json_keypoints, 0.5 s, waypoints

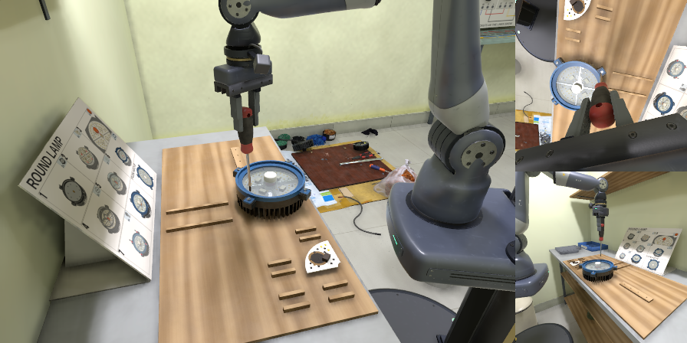R 516 61 267, 0 0 -100, 63 77 0, 31. Camera 384 696 545, 15 -84 -52, -99 -16 -2
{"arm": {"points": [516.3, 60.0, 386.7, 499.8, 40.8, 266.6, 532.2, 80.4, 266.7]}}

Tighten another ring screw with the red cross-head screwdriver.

{"arm": {"points": [487.7, 50.1, 401.7, 489.0, 30.2, 281.5, 485.4, 71.6, 281.8]}}
